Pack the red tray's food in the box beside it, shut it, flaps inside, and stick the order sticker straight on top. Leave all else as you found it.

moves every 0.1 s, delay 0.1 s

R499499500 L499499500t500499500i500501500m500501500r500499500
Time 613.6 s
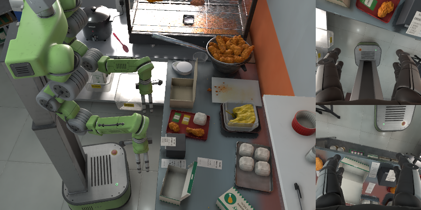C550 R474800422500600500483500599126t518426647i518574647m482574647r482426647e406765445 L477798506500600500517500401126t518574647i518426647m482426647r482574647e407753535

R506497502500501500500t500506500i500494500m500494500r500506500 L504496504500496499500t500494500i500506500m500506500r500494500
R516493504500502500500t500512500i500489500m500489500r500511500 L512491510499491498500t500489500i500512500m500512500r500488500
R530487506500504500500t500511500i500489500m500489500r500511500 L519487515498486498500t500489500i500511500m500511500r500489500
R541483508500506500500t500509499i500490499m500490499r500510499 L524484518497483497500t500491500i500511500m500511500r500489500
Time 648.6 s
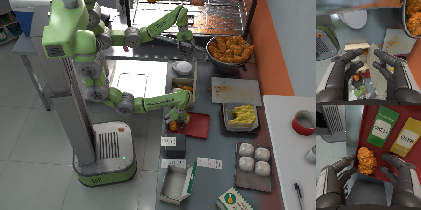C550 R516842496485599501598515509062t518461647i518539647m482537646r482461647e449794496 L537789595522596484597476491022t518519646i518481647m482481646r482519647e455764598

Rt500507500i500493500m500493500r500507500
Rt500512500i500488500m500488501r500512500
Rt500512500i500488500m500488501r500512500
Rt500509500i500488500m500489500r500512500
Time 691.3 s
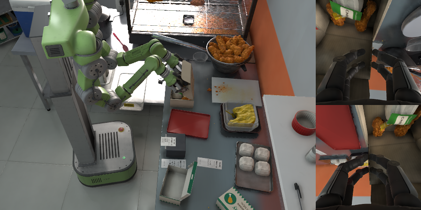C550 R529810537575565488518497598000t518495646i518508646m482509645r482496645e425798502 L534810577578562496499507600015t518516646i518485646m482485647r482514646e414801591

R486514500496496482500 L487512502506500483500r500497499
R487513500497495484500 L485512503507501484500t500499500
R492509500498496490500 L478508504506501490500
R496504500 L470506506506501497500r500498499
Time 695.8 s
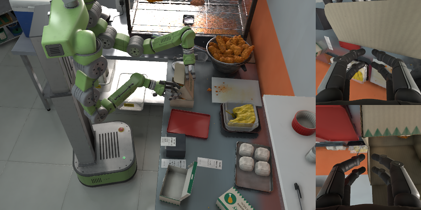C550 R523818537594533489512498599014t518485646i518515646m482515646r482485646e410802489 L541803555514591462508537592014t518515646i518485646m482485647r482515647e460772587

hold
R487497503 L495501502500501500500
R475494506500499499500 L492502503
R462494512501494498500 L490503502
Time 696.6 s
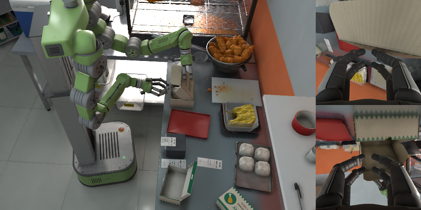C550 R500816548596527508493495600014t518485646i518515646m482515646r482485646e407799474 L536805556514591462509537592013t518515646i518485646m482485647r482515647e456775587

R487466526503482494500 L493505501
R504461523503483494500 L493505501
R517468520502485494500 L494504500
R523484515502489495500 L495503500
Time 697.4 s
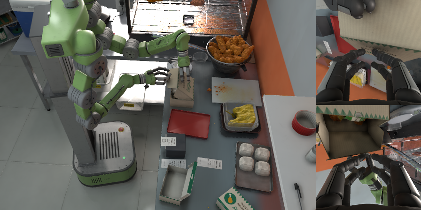C550 R508807561592516536465492593013t518486646i518515646m482515646r482485646e403800477 L533808556514591462509537592014t519515647i518485646m482485647r482515647e453778588

R507517499 L497501501
R507513499 L497501501
R507511499t500498501 L498501501
R507510499 L498501500
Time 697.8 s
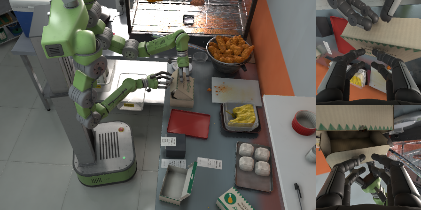C550 R511812560592515536465492593013t518486646i518515646m482515646r482485646e403801479 L533809556514591462509537592014t519515647i518485646m482485647r482515647e452778588

R506510499 L497503500
R503510500 L495505500
R500510500 L494506500
R497512501t501497501 L493508501t500499500
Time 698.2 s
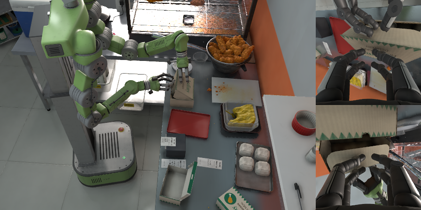C550 R513817560592516536465492593013t518486646i518515646m482515646r482485646e403801481 L531811556514591462509537592014t518515647i518485646m482485647r482515647e450780588

R495512501500499499500 L493509501
R494512501 L493509501
R494510501 L494510500
R495506500 L495509500t500501500
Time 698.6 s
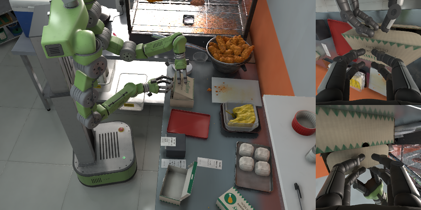C550 R511822560592515537464492593014t519485647i518515646m482515646r482486646e403802480 L529814556514591462509537592013t518514647i518485646m482485647r482515647e448782588

R496502500 L496508500
R498500500 L497505500
Lt500502500
Rt499498501
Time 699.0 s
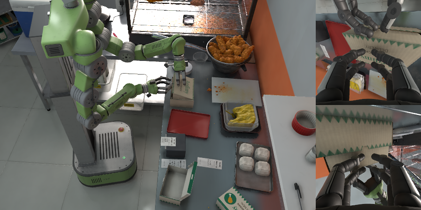C550 R510823560592515537464492593014t519485647i518515646m482515646r482486646e403802479 L528817557514591462509537592013t518514646i518485646m482485647r482515647e446783588

hold
R499499500 L499501500t501502501
R492498497 L498504500t501503501
R484497494 L496508500
R475495489499501500500t500500499 L495511500t500503502
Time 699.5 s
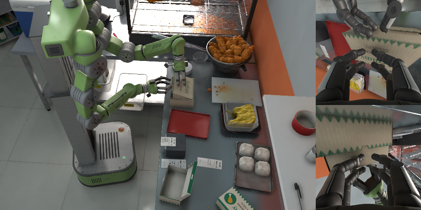C550 R508822560592515537464492593016t518483648i518515646m482515646r482486646e402801476 L528818556514591462509537592013t519514646i518485646m482485647r482515647e446784588

R473490486499502499500t500502499 L496512501
R488480479498508497500 L497512501
R508471472497514496500 L497512500
R523467468495517495500 L498513500
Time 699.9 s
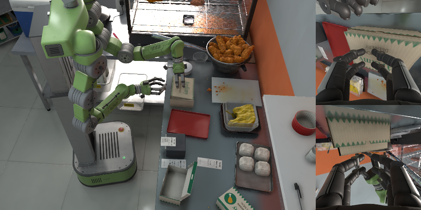C550 R501816552594514530470495595014t518485647i518515646m482515646r482486646e400798470 L527822557514591462509537592012t518514646i518485646m482485647r482515647e444786588

R530469466494517495500 L498514499
R536473466492515495500 L498514499t500506503
R540479466490510496500 L498515498t500508503
R544490468488502495500 L498515497t500510504
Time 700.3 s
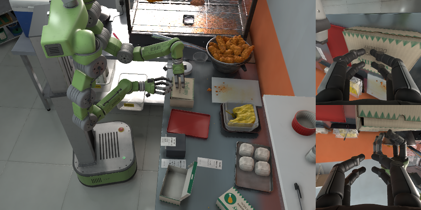C550 R514805538599509509491506599014t518485647i518515646m482515646r482486646e399799478 L527824558514591462509537592008t518510644i518485646m482485647r482515647e444786589

R546499471488495493500 L498515496t500512505
R538508473490489492500 L498514496t500514506
R527514475491485492500 Lt500515507
R512516473493483492500 L498505496t501517507
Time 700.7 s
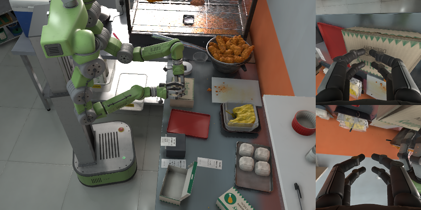C550 R530805528599502517483522596014t518485647i518515646m482515646r482486646e397800489 L527826558514592462509537593007t518508643i518485646m482485647r482515647e444786589

R500515471494483491500e499486524 L499496496t501518508e496504500
R486516469494484491500 L502488498502500499500t501518507
R475515469493485490500 L506483502505500499500t500516505
R463517471491486490500 L514482505510500499500
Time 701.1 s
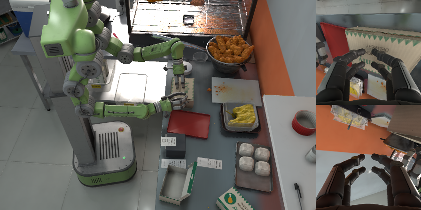C550 R528811516592493539465534588014t518485647i518515646m482515646r482486646e396797498 L527822556513592464509535593018t519519649i518485646m482485647r482515647e446785588

R456516472489489489500 L521482508514500499500t500505501
R454516473486493489500 L525483508517501499500t500492497
R457515475483497490500 L524485508517501500500t500488496
R463514477482500491500 L522486507516500500500
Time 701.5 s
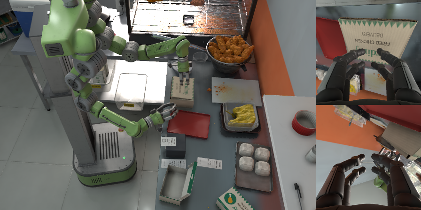C550 R511818505584488552461553575014t518485647i518515646m482515646r482486646e396797510 L536816560514598483510516598021t519523649i518485646m482485647r482515647e456776583

R469512478482503493500 L519488506514500499500t500495498
R476510479482505494500 L511493504509500499500
R481508478482507494500
R485507477482508494500
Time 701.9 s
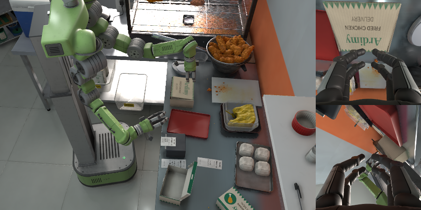C550 R499823496586494550470574561014t518485647i518515646m482515646r482486646e399796518 L543812563513599499510500600014t519515646i518485646m482485647r482515647e461770580

R487506475482509495500
R489505474483509496500 L499499500
R489505473483510496500
R489505471483510496500
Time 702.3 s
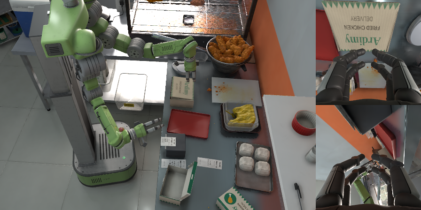C550 R494826485592499540482588544014t518485647i518515646m482515646r482486646e404796522 L543812563514599499510500600014t519515646i518485646m482485647r482515647e461770580

R489505471483510497500
R488504470483510497500
R487504470483510497500
R485505469483510498500
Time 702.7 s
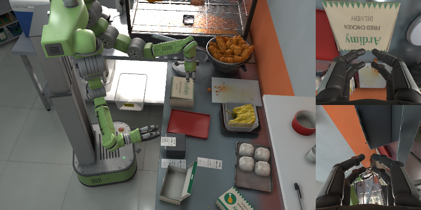C550 R490828472596502527492597523014t518485647i518515646m482515646r482486646e410796523 L543812563514599499510500600014t519515646i518485646m482485647r482515647e461770580

R487505470483509499500
R498505479487507499500
R509504488491505500500
R510502495
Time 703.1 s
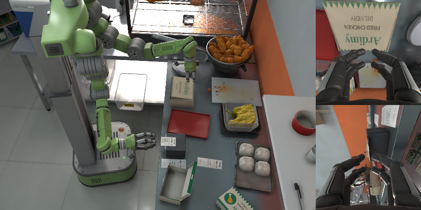C550 R487831461599504515495600503014t518485647i518515646m482515646r482486646e412797522 L543812563514599499510500600014t519515646i518485646m482485647r482515647e461770580

R504500498498501500500
hold
hold
L495501500501508500500t500498500i500502500m500503500r500497500
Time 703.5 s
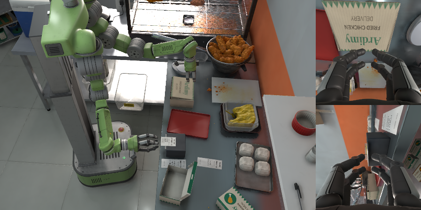C550 R490831460599505513495600500014t518485647i518515646m482515646r482486646e411798521 L543812563514599499510500600014t519515646i518485646m482485647r482515647e461770580

L491503500501516501500t500495500i500505500m500506500r500495500
L488504499501520501500r500495500
L488504500501520501500t500495500i500505500m500506500r500495500
L488504499502520501500t500495500i500505500m500506500r500495500
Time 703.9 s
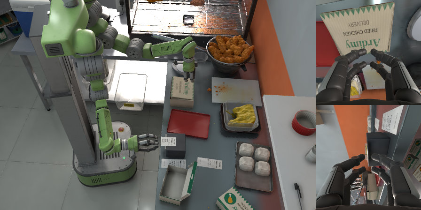C550 R490831460599505513495600500014t518485647i518515646m482515646r482486646e411798521 L539814562512599497531499595005t519511646i518489647m482490647r482510647e458772580

R499499501 L489504499502519502500t500495500i500505500m500505500r500495500
L489504499502519502500t500497500i500502500m500502499r500498500
L488504500501520501500t500494497i500509496m500510495r500490496
L488504500501520501500t500487493i500520490m500522489r500479489
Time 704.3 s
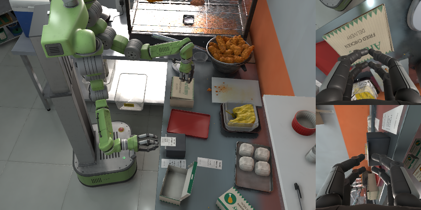C550 R490831461599505513495600500014t518485647i518515646m482515646r482486646e411797521 L535816562509600497556497583000t519506647i518493647m482494647r482507647e456773580

Re500501500 L488504499501520501500t500485492i500522488m500523487r500477487e494498501
L489504499502520502500t500493497i500512495m500513494r500488494
L489503499502520501500t500499499i500504498m500504498r500496498
L489503499502520501500i500503498
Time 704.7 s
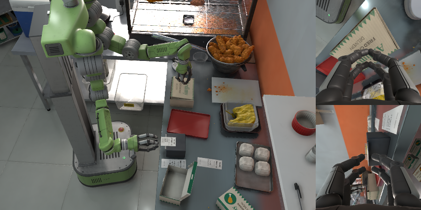C550 R489831461599505513495600500014t518485647i518515646m482515646r482486646e411798521 L531817561507600497577497563000t519505646i518494646m482495646r482506647e453773581

L488504499501519501500i500503498
L488504499501519502500
L489504499501520502500
L489504499502520501500m500504498r500496498
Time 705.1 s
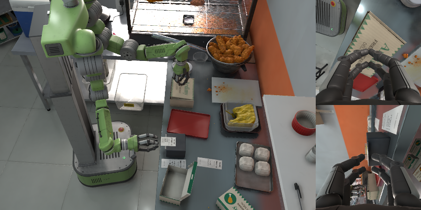C550 R489831461599505513495600500014t518485647i518515646m482515646r482486646e411798521 L526819561504600497592498540000t519506646i518494646m482494646r482507647e450773581

L489504499502520501500
L488504499502520501500
L488504499501520501500t500498499
L489504499501519501500r500496498
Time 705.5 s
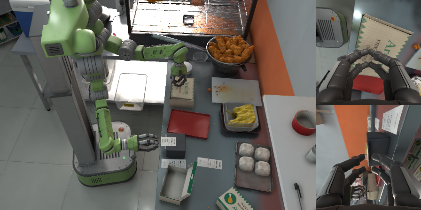C550 R489831461599505513495600500014t518485647i518515646m482515646r482486646e411798521 L522821560502600499599498512000t519506646i518494646m482494646r482507647e447774581

L490504499501518502500
L493506500501512501500
L496508500
L499508500
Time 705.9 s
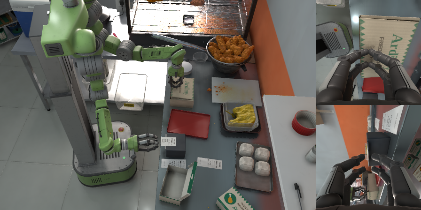C550 R489831461599505513495600500014t518485647i518515646m482515646r482486646e411798521 L518824560500600500600500491000t519507646i518494646m482494646r482507646e445774580

L499508500
L499510501
L499511501r500496498
L499513501m500503499
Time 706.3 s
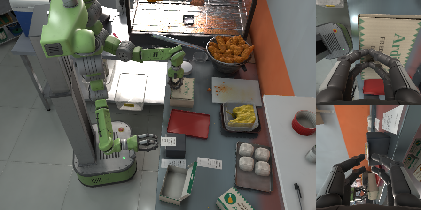C550 R489831461599505513495600500014t518485647i518515646m482515646r482485646e411798521 L519826560500600500600500491000t519507646i518494645m482495646r482507646e445775581

R500500500 L499515501
L499514501t500490495i500514494m500514493r500485493
Lt500483491i500525486m500526485r500474485
Lt500480488i500530481m500530480r500470481
